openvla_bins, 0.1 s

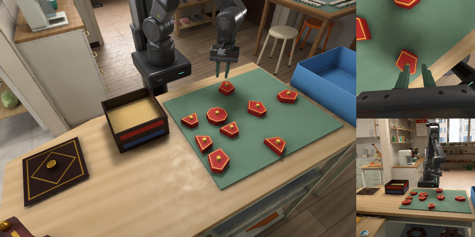R 188 -190 885, 5 69 72, -97 -15 21, 26. Base. Camera 616, -6 -69 -72

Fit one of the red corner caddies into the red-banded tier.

134 130 132 129 125 125 60 128 128 128
